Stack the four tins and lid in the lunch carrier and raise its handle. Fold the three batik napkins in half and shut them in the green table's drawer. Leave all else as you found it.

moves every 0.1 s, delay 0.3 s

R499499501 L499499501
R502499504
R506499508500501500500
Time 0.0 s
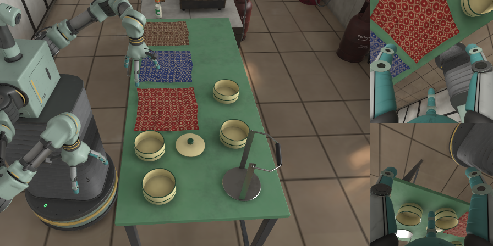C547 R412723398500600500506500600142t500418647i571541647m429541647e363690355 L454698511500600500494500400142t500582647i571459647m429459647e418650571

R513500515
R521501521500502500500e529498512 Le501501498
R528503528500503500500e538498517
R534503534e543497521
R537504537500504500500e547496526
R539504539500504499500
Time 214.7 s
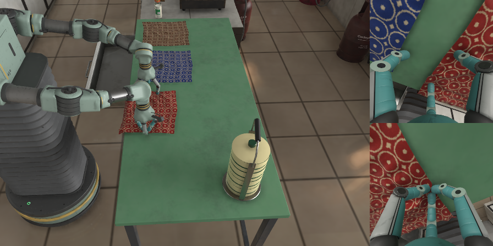C547 R459756474501600496415499448006t500488643i507504643m490507643e398680443 L454755547499600504588502453091t500554647i544475647m452470646e390684571

L499503498t500493500i489506500
L498503498t500489500i489506500
L498503497t500488500i489506500
L497503497t500498500i498501499m503505501
L497504497t500495499i495503498m510509500
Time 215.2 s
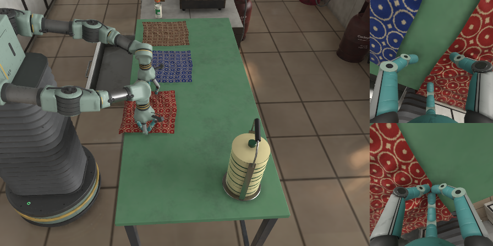C547 R459756474501600496415499448006t500488643i507504643m490507643e398680443 L454755546500600504588502453078t500548647i531482647m452469646e390684570

Lt500492499i493504497m513511500
L497503497t500492499
L498503498t500493499i494503499m510510500
L498503498t500494499i496503499m509509499
L499503498t500494499i496502499m509509499
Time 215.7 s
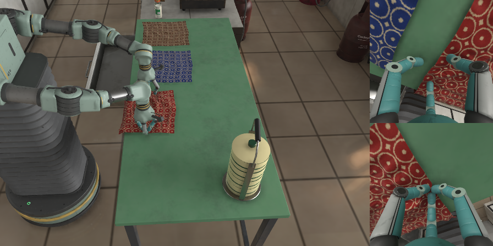C547 R459756474501600496415499448006t500488643i507504643m490507643e398680443 L454755545500600504588502453060t500540646i521488644m459472646e390684569

Lt500495499i497502499m509509499
L499503498t500495500i497502500
L498503498t500495500i497502500m506507500
L499503498t500495500i497502500m506507500
L498503498t500495500i497502500m506506500
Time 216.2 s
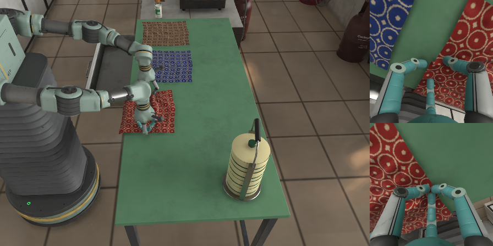C547 R459756474501600496415499448006t500488643i507504643m490507643e398680443 L454755544499600504588502453046t500534645i516491643m466477645e390685568

L498503498t500495499i497502499m506506499
L498503497t500495499i497502499
Li497502499m505506499
L498503498t500496500
Li498501500m503505500
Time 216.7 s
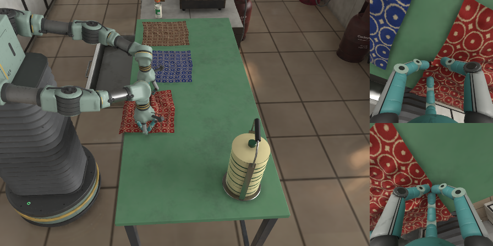C547 R459756474501600496415499448006t500488643i507504643m490507643e398680443 L455756543500600504588502453033t500528645i511494643m472481645e390685567

Lt500497500i498501500m503505500
Lt500497500i498501500m503504500
Lt500497500i498501500
L497503500t500496499i498501500m503504499
Li498501500
